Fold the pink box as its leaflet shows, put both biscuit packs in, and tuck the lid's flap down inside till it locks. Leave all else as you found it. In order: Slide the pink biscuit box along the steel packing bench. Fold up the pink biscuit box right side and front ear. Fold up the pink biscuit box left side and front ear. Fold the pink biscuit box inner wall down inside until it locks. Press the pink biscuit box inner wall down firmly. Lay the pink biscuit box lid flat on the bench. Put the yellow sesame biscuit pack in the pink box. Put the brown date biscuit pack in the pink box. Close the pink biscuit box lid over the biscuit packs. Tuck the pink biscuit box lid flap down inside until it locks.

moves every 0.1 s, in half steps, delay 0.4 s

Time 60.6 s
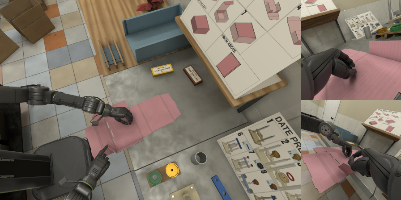C567 R443685260495589545557466575000t522554593i518585605m504529569r493527563l485527557e386671168 L466702302539586466408535483008t513469604i518448605m504448605r489446603l477447592e356679332

R511492534502504499500i500495500m500497500 L430464541501508498500t503500501i500487500m500485500r500489499l502490497e449502567
R521492550502506499500 L416486557503514495500t503486506
R527490563502508499500i500496500 L405506571505518495500t502484506l500497499
R528488567502508499500i500495500 L396514577506522492500t501490503l499497499
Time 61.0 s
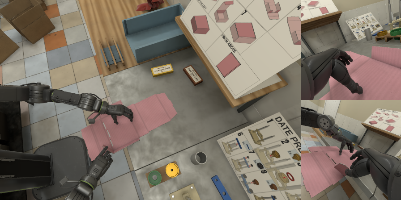C567 R443685261495589545557466575020t513531604i518579606m504549606r489548602l477549592e386671169 L462694304539586466408535483080t509521598i518424605m504424605r490422603l476425591e352680337

R528488567504508499500i500495500 L393518580506524492500t501495501
R528486567504508499500i500495500 L393522580506524492500l500498499
R530492567504508499500i500495500 L394530577504524491500
R529498565502508499500i500495500 L398538575503522489500
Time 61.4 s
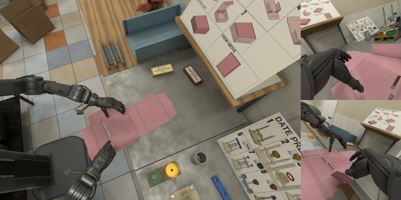C567 R447684269496589546559465573017t513531604i518574605m503548605r490548602l477550591e390673175 L450693313539586466408538490079t512508604i518416605m504416605r490416602l477418589e343680347

R530508558i500495500 L400548570501522487500
R530518552501506502500i500495500 L404556567499518488500e417442555
R531530548499504502500i500495500 L422550558499514488500e430472527
R532546543497504503500i500495500 L450534538
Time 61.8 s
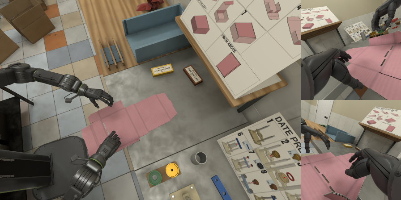C567 R452683280498588548562464569014t513531604i518568605m503548605r490548602l477550591e394674186 L432697326538585463410543504076t513505604i518416605m504416605r489416602l477416588e325676363

R533556541497502503500i500495500
R534564536495502503500i500495500
R531564531i500495500
R525558523497502503500i500494500
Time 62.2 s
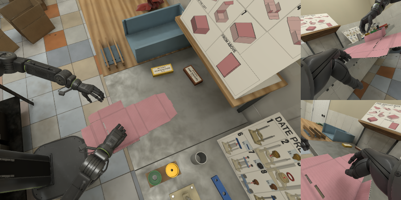C567 R458687291498588547565465568011t513531604i518561605m503548605r490548602l477550591e398674198 L417706337541582459414550513076t513505604i518416605m504416605r489416602l477416588e308667373

R514552513i500494500
R505544505i500494500
R502532499i500498500
R499520498t500505499i500498499m500499499
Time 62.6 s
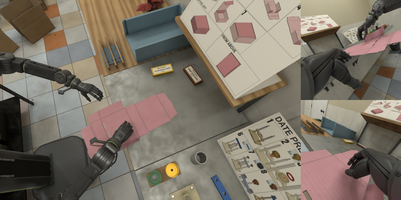C567 R463696296496589545566468568008t513531604i518556605m503548605r490548602l477550591e399674205 L416707337541581459415550514076t513505604i518416605m504416605r489416602l477416588e307667373

Rt499499501i500498500m500500499
R499514498498500501500t499498501i500499500
Rt499501499i500497499m500499500
R499514498t500506497i500495498m500498499
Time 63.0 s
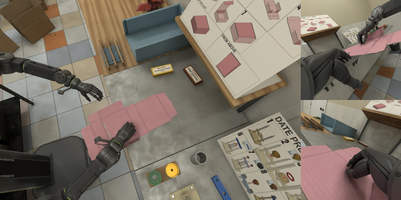C567 R465702297496589545566468568004t514533604i518550606m503548605r490549602l477550591e399674209 L416706337541581459415550514076t513505604i518416605m504416605r489416602l477416588e307667373

Rt500505498m500498500
Rt499495502i500501501m500501501
L501498498
L503500497
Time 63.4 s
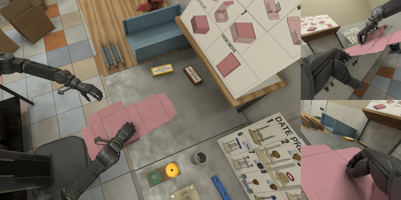C567 R465702297497589545566468568000t514535603i518547605m503547605r490549601l477550591e399674209 L416706337541581459415550514076t513505604i518416605m504416605r489416602l477416588e308667373

Rm500503501r499500502 L503500497
Rt500494501
Rt499493501
Rt500493501r499501502
Rt499493502m500499500
Lt508496500i500499500m500505500r500505500l500504502
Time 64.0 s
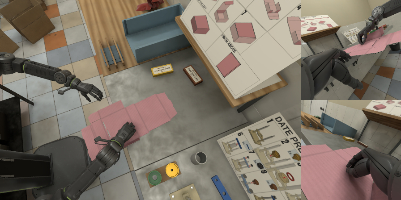C567 R465702298497589545566468568000t513535603i518548605m504546605r490548601l477550591e399674210 L416707337541581459415550514076t513505604i518416605m504416605r489416602l477416588e308667372

Lt515484500i500496499m500514500r500515501l498506503
Rt499493502r499501501 Lt513471500i500496499m499512501r498515501l497514505
Lt507469499i500496499m499515499r498515500l497514504
Rt499492502r498502501 Lt502466492i500497499m500515497r499515498l498514503
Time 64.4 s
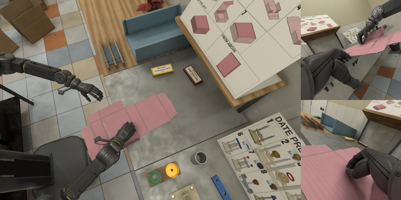C567 R465702298497589545566468568003t513533604i518548605m504548605r490547602l477550591e399674210 L416707337541581459415550514076t513505604i518416605m504416605r489416602l477416588e308667372

Lt500466485i500497499m501514496r500515497l500514502
Rt499491502 Lt500468482i500497499m501514495r501514496l502514500
Lt500474480i500498500m501513494r502513495l503513500
Lt500482485i500499500m500513494r502513494l505512498
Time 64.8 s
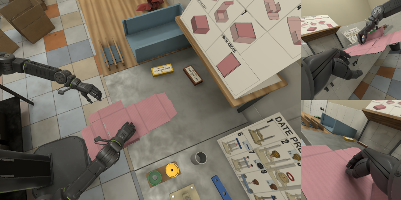C567 R465702298497589545566468568002t513533604i518548605m504548605r490547602l477550591e399674210 L416707337541581459415550514042t526476605i518412604m503432605r488433603l474431593e308667372

Rt499490502r500502502 Lt500490490m500512493r502512494l505512497
Lm500511492r501511493l505512496
Rt499489502 Lm500510491r501511492l504512495
Lm500509491r501510491l504511495
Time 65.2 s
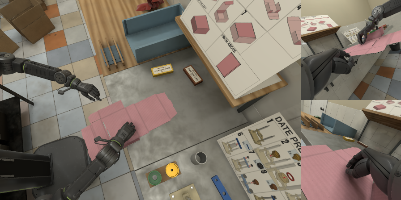C567 R465702298497589545566468568002t513533604i518548605m504548605r489548602l477550591e399674210 L416707337541581459415550514000t526437582i518409603m504452598r490453597l476449594e308667372

Lt501500499m500508490r501509491l504511494
Rt498489503r499503501 Lt503500499m501508490r501508490l506509494
R497518497 L497516490500498500500t504500500m501507490r501507490
R499524496 L491550475t504500499m500506489r501506490l506500497
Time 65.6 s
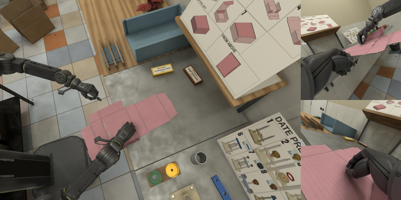C567 R465702298497589545566468568003t513532604i518548605m504548605r489547602l477550591e399674210 L416707337541581459415550514000t527433578i518409603m504463589r491465589l480461590e308667372

R499526496t498487502r500503501 L493572458500496500500t504500499m500504490r501505489l505499498
L502566444t497501501m500502492r501504490l504500498
R499526498t497486502 L514536443t495500501m500500494r501502492l503501497
Rt497485502 L516500452m500499495r500500494
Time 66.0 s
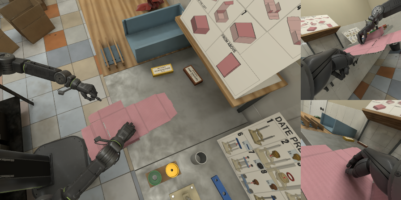C567 R465702297497589545566468568001t513534604i518548605m504548605r489548602l477550591e399674210 L416709336541581459415550513000t531432577i518409603m505474575r492476575l483473583e308669372

L519470468m500498495r500499495l503500497
Rt496484503r499502502 L523452486503498503500t499500500m500498496r500499496l503500497
Rr499502502 L531446492503494505500m500498496r500498496l503501497
Rt495484503 L539442490506486507500i501498499m500498496r499498496l503501496
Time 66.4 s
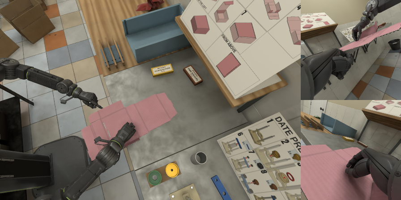C567 R465702297497589545566468568002t514534604i518548605m504548605r490549602l477550591e399674210 L416717328542581460414550512000t528433578i518409603m505475566r493479565l485474580e310673368

Rr499502502 L542444479506478509500i502492497m500498496r499498496
Rt495483503 L542448464508468508500i504489496m500497497r499498496l502500496
L537460451506460509500i505492497m500497497r500497497l502500496
L532470442506456509500i506492496m500497497r500497497l502501496
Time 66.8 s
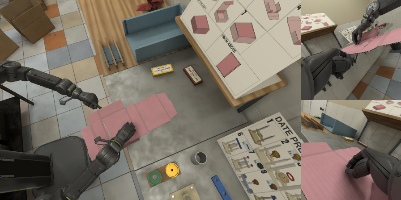C567 R465702297497589545566468568002t514533604i518548605m504548605r490548602l477550591e399674210 L420710325541583461413549511000t527433578i517414605m505473561r493477559l486475577e311675366

Rt494482502 L528482435506456509500m500497497r500497497l502501496
L527496429506456509500m500497498r499497497l502501495
L527508431504462507500r499497497e536538379
L525520438504472507500i502494497r499497498l501501496e534518419
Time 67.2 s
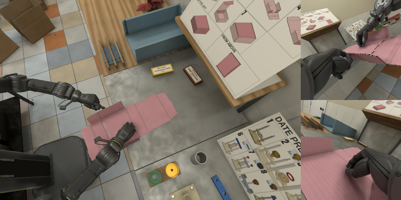C567 R465702297497589545566468568002t514533604i518548605m504548605r489548602l477550591e399674210 L426702319543586474410543494000t527433578i518410604m505469556r493473554l487475573e316690348

L520528449504484507500i501494497l501500496e529504459
L515534463i499494497l501500496e519498487
Rt493482502 L512532476i498495498l500500496e513498501
L508530483501502504500i500499500l500500496e509496510
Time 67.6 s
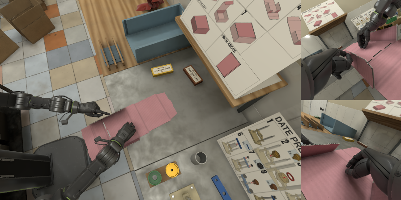C567 R465702298497589545566467568003t514532604i518548605m504548605r489548602l477550591e399674210 L430701310544588485412540476000t527433578i520407603m505466554r492470550l487476569e321697332

Rr500503501 L510524489l500500496e510496514
L508522492t500503500i502503502l500500496e509496510
L505512497t500507503l501500496
L503498505500508506500t501510506l501499496
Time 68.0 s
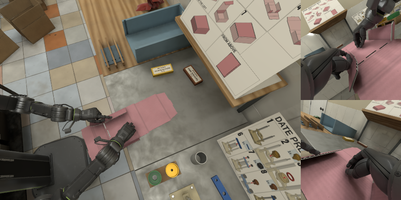C567 R465702297498589545566467568003t513532604i518548605m504548605r489548602l477550591e399674210 L432705305544589489413540471000t526431576i515400599m505466554r492468549l486477564e324697327

L496482518498516507500t501510506l501499496
L488466534497524505500t501510505i502502501
Rt493481503 L476458550497532503500
Rr499501502 L463462565496540501500t500493498l499499497
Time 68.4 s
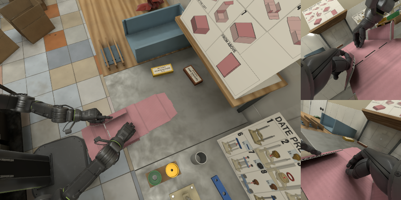C567 R465702297498589545566467568002t513533603i518548605m504548605r489549602l477550591e399674210 L432705305545589488413540471000t526432573i515400599m505466554r491468549l486477560e325697328

L447476574496544499500i500498499l499499497
L432496580495546495500l499499497
L434506571495540495500t500496500l499499497
L457508549l500498497
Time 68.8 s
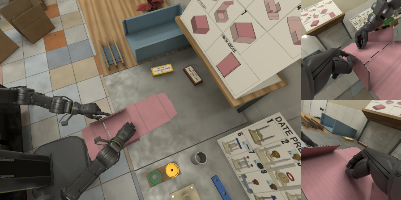C567 R465702297497589545566468568002t513533604i518548605m504548605r490549602l477550591e399674210 L429699312541589480409538485000t527441579i516405601m505466554r491468550l485476557e323691343

Rr500502501 L481506524498512499500l500498497
L497504505l500498497
Ll500498497
Ll500498497
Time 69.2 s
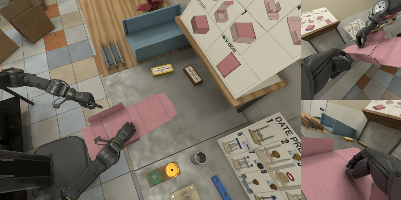C567 R465702297497589545566468568003t513532604i518548605m504548605r489548603l477550591e399674210 L419698322538588470409541504000t527433577i515403600m505466554r491468550l483475553e313682360

Ll499498497
Rt492481502r499502500 Ll499498497
L502502501l499498498
Ll500498498
L504504501
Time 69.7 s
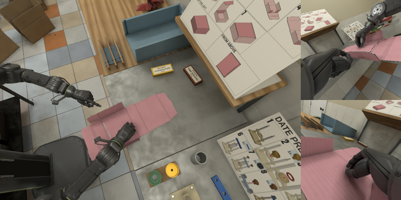C567 R465702297497589545566468568003t513532604i518548605m504548605r490548602l477550591e399674210 L417699324537587468409541506000t527432578i515403600m505466554r491468550l482471548e310678364

hold
Rr500500501
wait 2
L471516483500510506500
Rr500500501 L444530467499520513500
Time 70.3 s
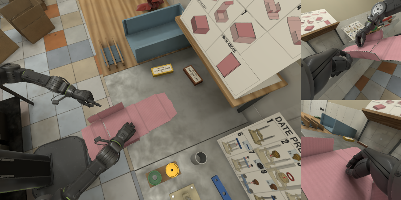C567 R465702297497589545566468568002t513533604i518548605m504548605r489549602l477550591e399674210 L418699324537587468409541506000t527432578i515403600m505466554r491468550l482469546e311678364

L443536449499524513500
L468528440499518511500
L501514434500504506500
L523498430499490504500
L538488434501476502500
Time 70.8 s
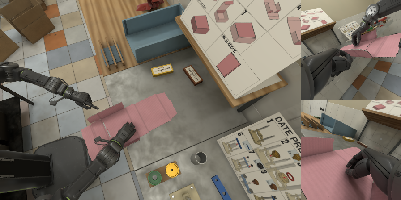C567 R465702297497589545566468568003t513532604i518548605m504548605r489548602l477550591e399674210 L412702321532589466408538512000t527432578i515403600m505466554r491468550l482469545e309676365

L549486444500466500500
L559488456500458500500i501497499
L562490469500456500500i500496498
L567494487500456500500i500497498
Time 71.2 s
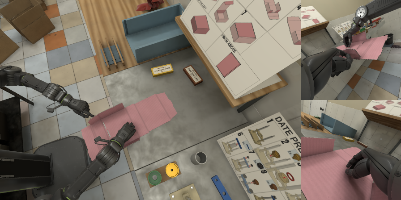C567 R465702297497589545566468568003t513532604i518548605m504548605r490548602l477550591e399674210 L411704310528589465407534513000t527432578i514403601m505466554r491468550l482469545e310680362

L563498502500460500500
L532496502i500499500
L494488493500492500500
Rr499500500 L457472486502508499500
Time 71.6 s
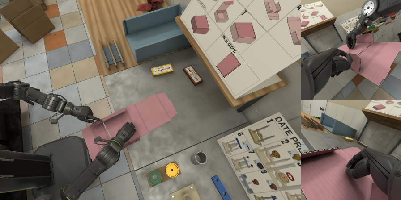C567 R465702297497589545566468568003t513532604i518548605m504548605r490548602l477550591e399674210 L420702303535589472406534492000t527432578i514403600m505466554r491468550l482469545e317691345

Rt491481502 L443452488502520499500
L452430504501530502500i500500499e492464579
L469418523501536502500
L486434526501530502500i499499499
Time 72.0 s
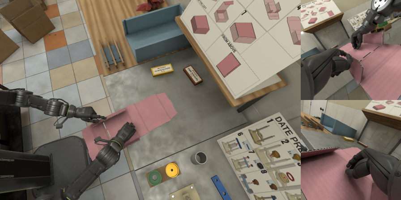C567 R465702297497589545566468568003t513532604i518548605m504548605r490548602l477550591e399674210 L423699303539589476408535480000t527432578i513401599m505466554r491468550l482469545e320695336

Rr501500500
hold
Rt492480503r501499500
hold
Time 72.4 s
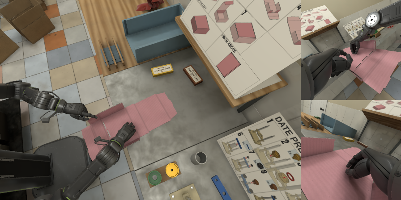C567 R465702298497589545566468568003t513532604i518548605m504548605r489549602l477550591e399674210 L416689304535589471406535494000t527432578i513401598m505466554r491468550l482469545e319691345

Rr500499500
L488510516500506500500
Rt491478501 L459524542500520500500
L437542560500528500500
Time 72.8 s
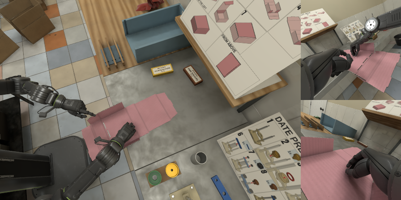C567 R465702297497589545566468568001t514534605i518548605m504548605r490548602l477550591e399674210 L416686305533589470406534499000t527432578i512401598m505466554r491468550l482469545e320687351

Rt490477501 L434558563498530501500
L449574542498524501500
Rt491478501 L473592515
L496588485
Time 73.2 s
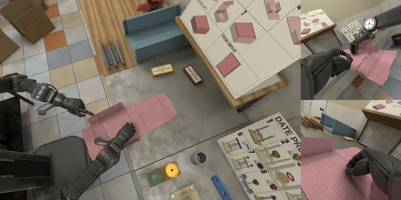C567 R465702297496589545566468568001t514534605i518548605m504548605r490548602l477550591e399674210 L412688308531589468406535505000t527432578i512401598m505466554r491468550l482469545e317686354

Rr499501501 L515564461
L525532446501496502500
L534506439501490502500
Rr499503502 L542492441500480500500
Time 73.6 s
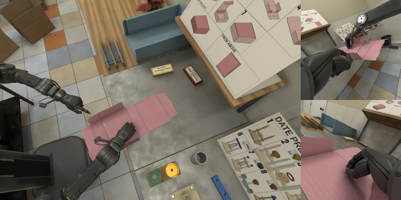C567 R465702297497589545566468568003t513532604i518548605m504548605r490547602l477550591e399674210 L404700315527589464408535517000t527432578i512401598m505466554r491468550l482469545e303678364

Rt492481503 L552486447500472500500
L559486458502464499500i500499499
Rr500504502 L566488466502458499500
L567492480500456500500
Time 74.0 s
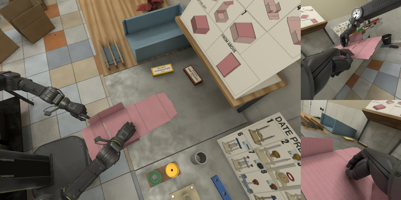C567 R465702298497589545566468568004t512531603i518548605m504548605r489546601l477550591e399674210 L408706305528589465407534512000t527432578i512401599m505466554r491468550l482469545e307687353

L567496497500458500500
L551496505500466500500
Rt492480503r499504502 L519492501i499499499
L481478492502498499500
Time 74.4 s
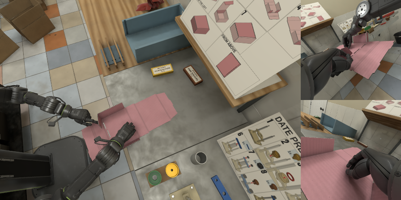C567 R465702298497589545566468568003t512532603i518548605m504548605r490547602l477550591e399674210 L417704300534589471406534495000t527432578i511403599m505466554r491468550l482469545e313694340

L449462487502512499500i499499499
Rr499504502 L441438497500524500500i500499499
L451416517500534500500i500499499
L472420528500534500500i500499499
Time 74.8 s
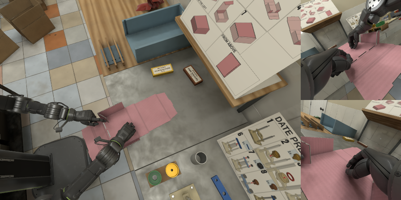C567 R465702297497589545566468568002t513533604i518548605m504548605r490548602l477550591e399674210 L424703300539589477408534479000t527432578i512401598m505466554r491468550l482469545e319698327

L487446522501524502500
hold
hold
Rt493479502
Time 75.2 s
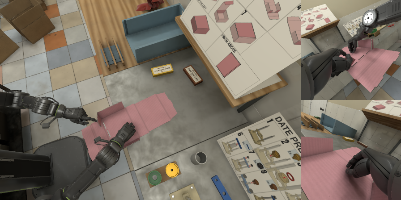C567 R465702297497589545566468568002t513533604i518548605m504548605r490548602l477550591e399674210 L415692300536589472407535491000t527432578i511401597m505466554r491468550l482469545e316696334

hold
Rt493478502
hold
L504502501
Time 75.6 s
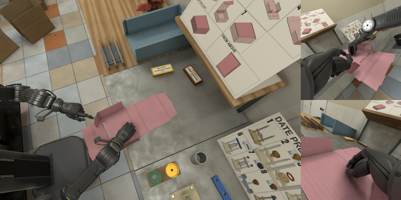C567 R465702297497589545566468568002t513533604i518548605m504548605r489548602l477550591e399674210 L414687302533589470406534499000t527432578i511400597m505466554r491468550l482469545e318693341

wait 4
R499522496t493478502
R498518494
hold
L502500499
hold
Rr499505502
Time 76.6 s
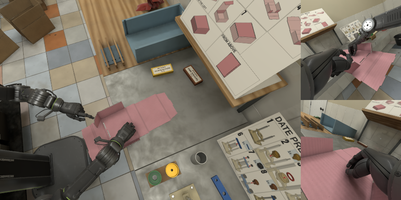C567 R465702297497589545566468568002t513533604i518548605m504548605r489548602l477550591e399674210 L414687302533589470406534499000t527432578i511400597m505466554r491468550l482469545e318693342

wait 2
B503500500
B513501500
B527502500
Rt492482501r500499499 B539502500
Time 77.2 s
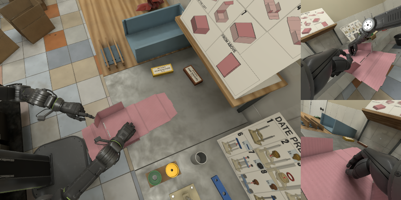C567 R465702297497589545566468568003t513532604i518548605m504548605r489548602l477550591e399674210 L414687302533589470406534498000t527432578i511400597m505466554r491468550l482469545e318693342

Rt488491500r501497498 B547502500
Rt487499500r501496498 B549503500
Rt480509500 L507504502 B546503500
R504526501t477517500 B538503500
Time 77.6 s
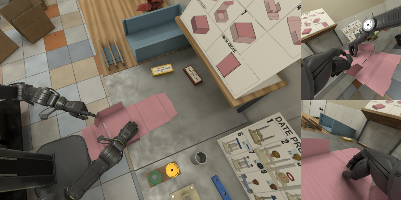C567 R472701300496589545566468568019t520516606i518548605m504548605r489552604l477550591e408674213 L422686305534589470406535499000t527432578i511400597m505466554r491468550l482469545e327693345

Rt478519498 B526502500
Rt478519497 B512501500
Rt480519496r500499500
Rt481518495
